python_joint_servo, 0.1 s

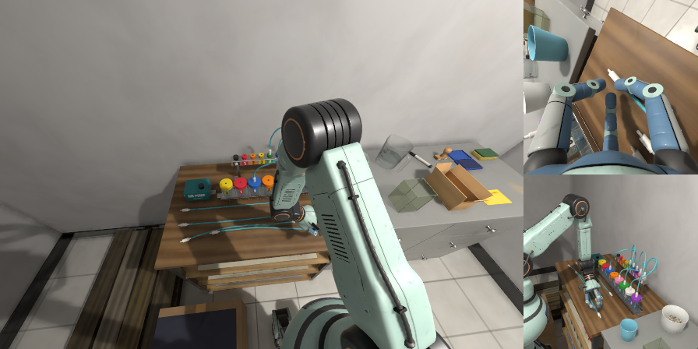R joints -16 45 125 -71 50 -5, 347 -77 847, 1 -73 -68, 0 68 -73, 15, tips 0 -17 145, 13 7 144, -13 8 144. Torso joints 304. Base. Head -6 50. Camera 47 202 1552, 64 -7 -77, -11 -99 0
arm.servo_j([-0.279, 0.783, 2.187, -1.245, 0.867, -0.080])
arm.gripper.move(0.015)
arm.move_thumb(0.000, -0.017, 0.145)
arm.move_index(0.013, 0.007, 0.144)
arm.move_middle(-0.013, 0.008, 0.144)
torso.move(0.304)
base.move(0.000, 0.000, 0.000)
head.move(-0.105, 0.872)

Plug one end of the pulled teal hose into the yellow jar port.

arm.servo_j([-0.244, 0.844, 2.150, -1.257, 0.865, -0.050])
arm.gripper.move(0.013)
arm.move_thumb(0.000, -0.020, 0.147)
arm.move_index(0.016, 0.008, 0.146)
arm.move_middle(-0.016, 0.009, 0.146)
